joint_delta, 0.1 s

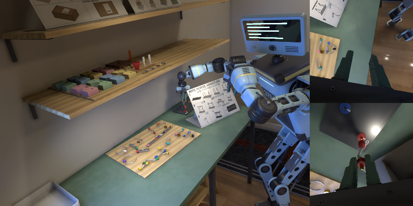R joints 114 51 -108 48 -68 78 80, 585 -504 117, -1 18 -98, -100 -7 -1, 15. L joints 115 27 -58 116 106 -96 -46, 374 35 372, -1 -38 -93, -66 70 -28, 32. Torso joints 435. Base. Camera 828 1302 916, 0 -92 -40, -99 5 -12

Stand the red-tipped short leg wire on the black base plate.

R489498501496500491495485 B500500500
